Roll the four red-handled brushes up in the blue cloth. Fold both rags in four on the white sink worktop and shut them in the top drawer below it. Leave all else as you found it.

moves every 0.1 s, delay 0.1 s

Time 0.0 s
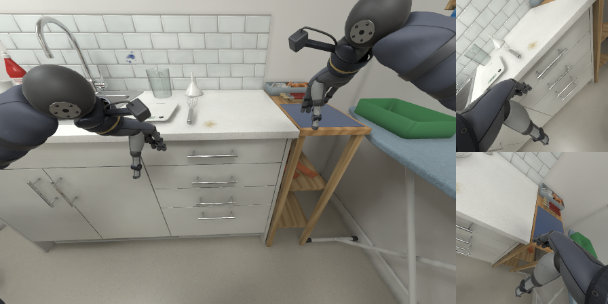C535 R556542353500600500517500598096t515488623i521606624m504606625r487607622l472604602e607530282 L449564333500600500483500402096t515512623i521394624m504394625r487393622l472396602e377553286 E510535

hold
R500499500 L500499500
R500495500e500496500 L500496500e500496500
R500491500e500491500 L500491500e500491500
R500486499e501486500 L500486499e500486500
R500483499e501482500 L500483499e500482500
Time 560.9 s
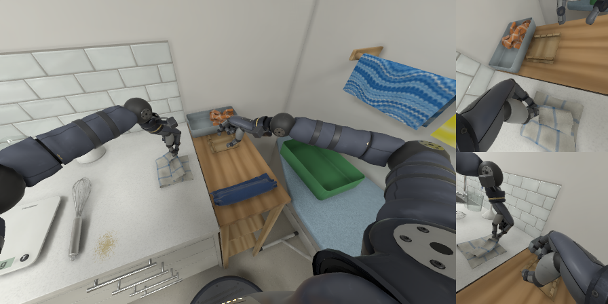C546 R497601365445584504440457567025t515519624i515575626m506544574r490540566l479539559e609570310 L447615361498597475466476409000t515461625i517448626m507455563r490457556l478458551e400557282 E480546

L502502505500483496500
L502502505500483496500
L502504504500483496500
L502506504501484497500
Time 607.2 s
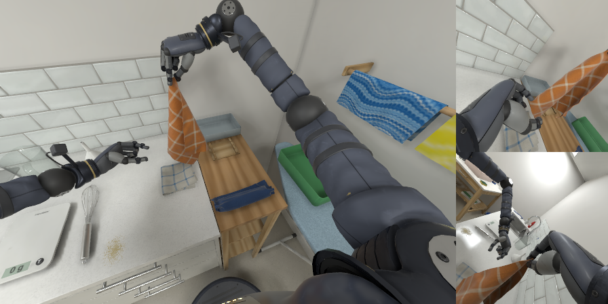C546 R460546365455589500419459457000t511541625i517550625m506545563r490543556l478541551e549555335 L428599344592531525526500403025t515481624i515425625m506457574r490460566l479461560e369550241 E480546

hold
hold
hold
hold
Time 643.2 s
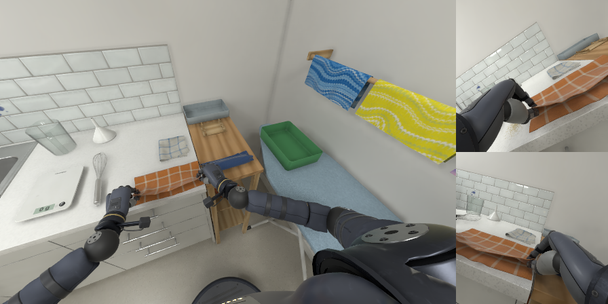C546 R470639347438571533473441576000t511541625i517549625m506545563r490543556l478541551e584618292 L413639327493580559528559424000t515461625i517448626m506455563r490457556l478459551e380603211 E480546

R501501496 L501501497502500501500
R501501496501500501500 L501501497
R502501497502500501500 L501501497502501500500
R501500498
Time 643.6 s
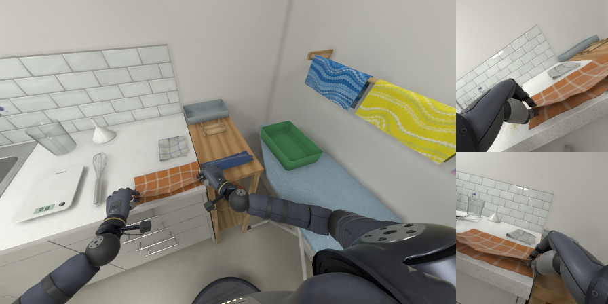C546 R470639346437570534473439575000t511541625i517549625m506545563r490543556l478541551e585619290 L413639325492579561527561425000t515461625i517448626m506455563r490457556l478459551e381603210 E480546

L500500499
L500500499
hold
hold
Rt506524489i504478489 L500499501t503474489i505524489
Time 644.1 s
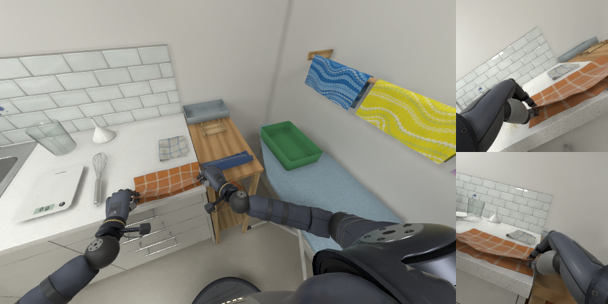C546 R470639345437569535474438574000t511541625i517549625m506545563r490543556l478541551e585620289 L413639325493578563526562426000t515461625i517448626m506455563r490457556l478459551e381603209 E480546

R500499501t505515494i502487494m500500503r500499502l500499501 L500499502t502483493i503514494m500500503r500501502l500501501
R499498502t504499498i499505499m500500506r500498506l500499503 L499498502t501499498i500498499m500502507r500501503l501502505
R499498503t504489500i498515501m500499510r500497507l500499505 L499498502t500509499i498487500m500500508r500501506l501503506
R499498502t505488500i498516500r500499507l501499504 L499498502t499510499i496487499m500500506r500501505l501501507
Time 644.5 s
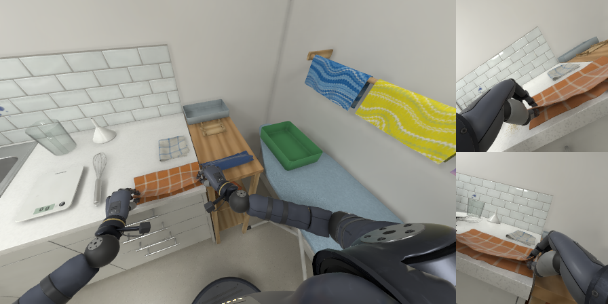C546 R470638346437569535474438574000t513538624i516555625m506544570r490540561l478540554e585619290 L413638326493578563526562426000t515463624i517445625m506457569r490459560l479461555e381603209 E480546

R500498502t503489501i498513501m500499504 L500498502i498489500m500500505l500500504
R500498502t501496500i500504500m500500502r500501503l500500502 L499498502t500504500i499496500r500500502l500499503
R499498502m500500501l500500502 L499498502r500500502l500500501
Ri500499500 Lr500500502
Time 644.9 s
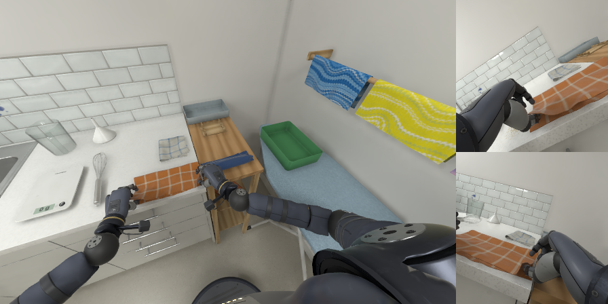C546 R470638347437569535474438574011t516528624i515566625m506543574r490540565l478540557e584619290 L413638326493578562526562426011t515471624i515435625m506457574r490459563l479461559e381603210 E480546

Rl500500502 Lt500499500i500501500r500500502
R500500500t499501500
Lr500501501
R501500500l501499501
R502499496 L502500497
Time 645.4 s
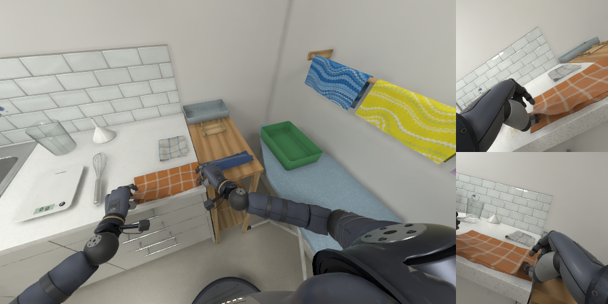C546 R470638347437569535474438574010t515529624i515565625m507543574r490541566l478540559e584619291 L413638327493578563526562426010t515471624i515435625m506457574r490460566l479461559e381603210 E480546

R503499492 L503499493
R504499489 L504499490
R505499489 L504499488
R505499488 L504499488
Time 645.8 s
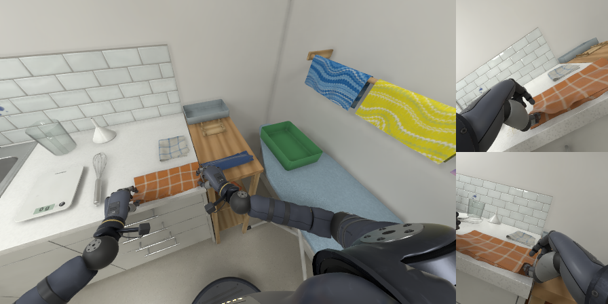C546 R471637344437569535474438574010t515529624i515565625m507543574r490541566l479539560e586619289 L414637324493578563526562426010t515471624i515435625m506457574r490460566l479461559e381603208 E480546

R504499487 L504498488
R504499485e507499494 L505499486
R505499485 L505499485
R506498484 L505499485e497494493
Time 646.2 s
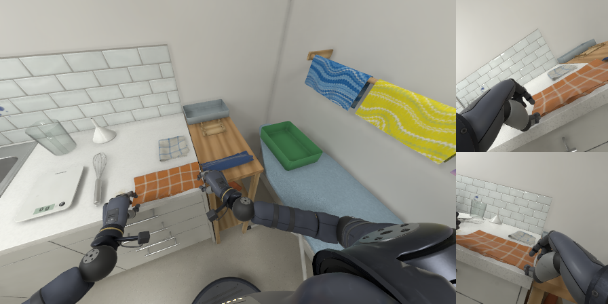C546 R473637337437569536474438574010t515529624i515565625m507543574r490541566l479539560e589619285 L416637317493578562526562426010t515471624i515435625m506457574r490460566l479461559e380601203 E480546

R506497485500500499500 L505497486
R503491491498499496500 L504493490497501500500
R500487495496498493500 L503488494494503500500
R500484498496498491500 L501485497492504500500
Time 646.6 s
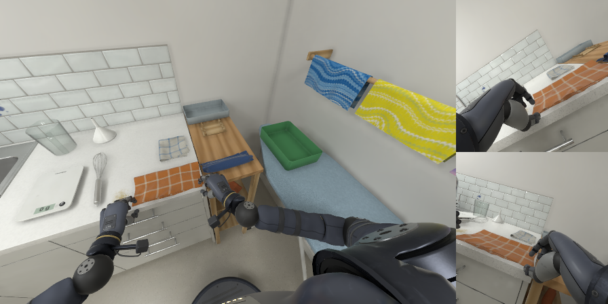C546 R475634333439572534471440575010t515529624i515565625m507543574r490541566l479539560e591618285 L418635313493579561526560424010t515471624i515435625m506457574r490460566l479461559e378599202 E480546

R500485499496498491500 L500484499492505500500
R499485499496499492500 L500484500493505499500
R500486499496499492500 L500485499493504499500
R500487499497498493500 L500487499494504500500
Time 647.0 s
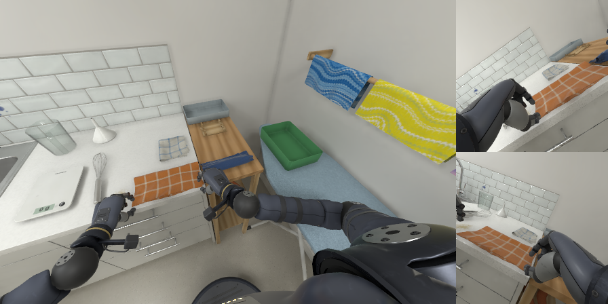C546 R475628332448581528462449577010t515529624i515565625m507543574r490541566l479539560e590613294 L418628312498586552521551416010t515471624i515435625m506457574r490460566l479461559e374591203 E480546

R500488499497498493500 L500488500494504500500
R499489500497499494500 L501489500495503499500
R499490500498499495500e494491514 L500490500496502499500
R500494500499499497500 L500494499497502500500
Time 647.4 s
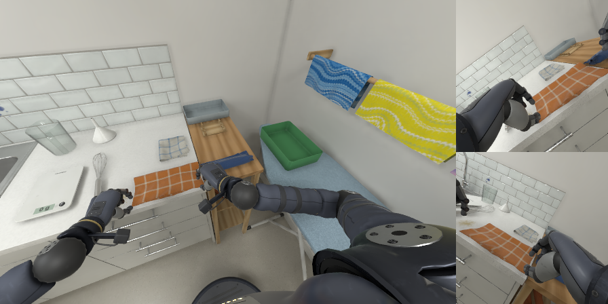C546 R475623331456587523456456579010t515529624i515565625m507543574r490541566l479539560e587610301 L419624311501590544517544412010t515471624i515435625m506457574r490460566l479461559e371585205 E480546

hold
hold
hold
R498500500500498499500t500495500i500505500 L501500504499502501500t500505500i500495500
R495500500501496497500t500493500i500506500 L501500507499505502500t500507500i500493500
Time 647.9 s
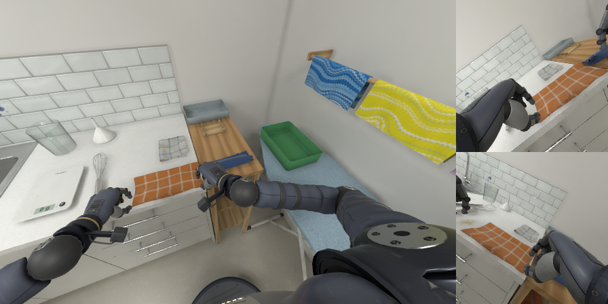C546 R475623331457588523455458578010t515529624i515565625m507543574r490541566l479539560e587608304 L419623311501590543515542411010t515471624i515435625m506457574r490460566l479461559e370584206 E480546

R494500500502495496500 L502500508498506502500
R494500501502494496500 L502501508498506501500
R494501500502494496500 L502500508498506501500
R495500500502494496500 L502500508498506502500
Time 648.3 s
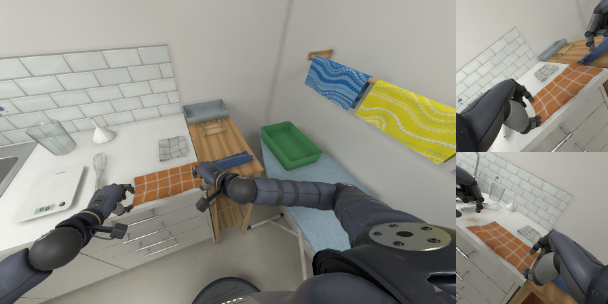C546 R473623331460589522447459574019t515523624i515571625m507543575r490541566l479539560e585606306 L419623314502592540507540409020t515477624i515429625m506457574r490460566l479461559e370583209 E480546

R494500500501494496500 L502500508498507503500
R494500501502494496500 L502500509498507502500
R493501501502494496500 L502501510498507502500
R493500500502493496500 L503501510497508502500
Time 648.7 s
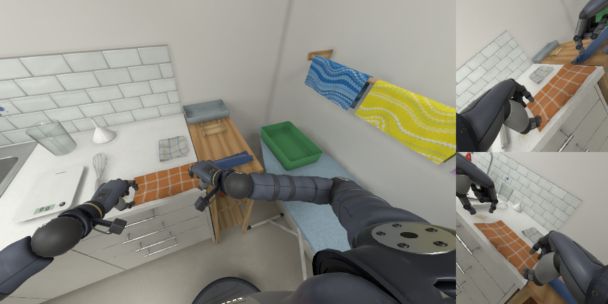C546 R471623332464591521438460568020t515522624i515571625m507543575r490541566l479539560e583604310 L420623317503593537497537407020t515478624i515429625m506457574r490460566l479461559e369583212 E480546

R493500500502493495500 L503500510497508503500
R493501500502493495500 L503500510498508503500
R492501500502492495500 L503500511498509502500
R492501500503492495500 L503500512497509502500
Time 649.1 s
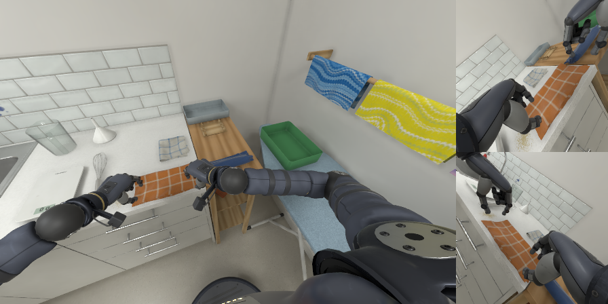C546 R467624332469593520428463559020t515522624i515571625m507543575r490541566l479539560e580601314 L422624322503595532483533407020t515478624i515429625m506457574r490460566l479461559e369581219 E480546

R491500501503492494500 L502500512497509503500
R491500501502491494500 L503500512497510503500
R491501500502491494500 L503501513497510503500
R491501500503491494500 L503501513496510504500
